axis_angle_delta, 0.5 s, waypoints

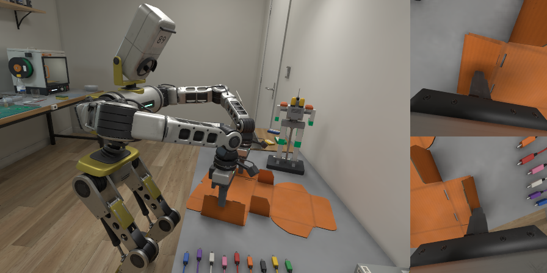R 504 -204 69, 0 0 -100, 2 -100 0, 0. L 500 134 18, 0 0 -100, 2 -100 0, 0. Base. Camera 637 -805 488, -30 90 -33, 94 34 6

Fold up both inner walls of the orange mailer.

right position: 0.1 4.0 -4.6; rotation: 0.07 -0.84 -0.54 0.6
left position: 0.0 0.1 -0.8; rotation: 0.12 -0.83 -0.55 0.4
base: 0.0 0.0 0.0
